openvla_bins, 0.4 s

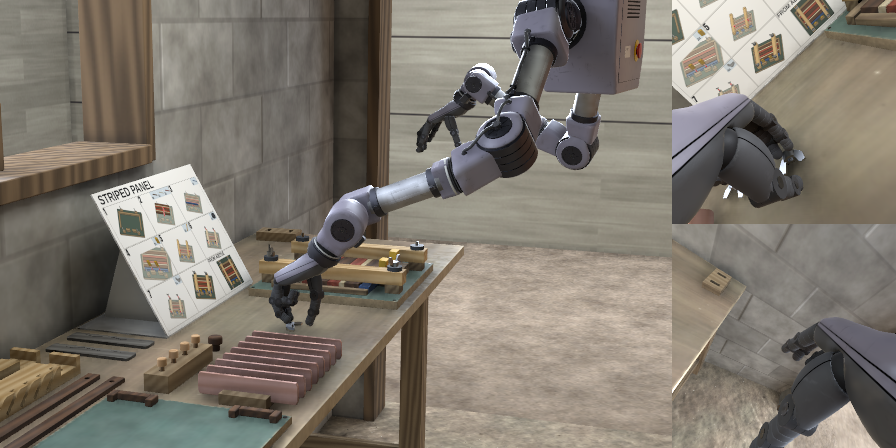R 285 -204 2797, -1 98 20, -89 -10 45, 96, tips 15 -12 123, 26 105 124, 5 106 125, -16 106 122, -40 102 103. L -72 178 1957, -1 98 20, 90 10 -42, 29, tips 15 -24 124, 22 -69 126, 5 -67 124, -11 -40 66, -27 -38 60. Base. Camera 597, 1 -98 -20

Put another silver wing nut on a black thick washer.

128 128 128 128 128 128 255 128 128 128 128 128 128 128 128 128 128 128 128 128 128 128 122 128 131 128 128 128 83 128 128 128 128 128 128 128 126 129 128 128 128 128 128 128 128 128 128
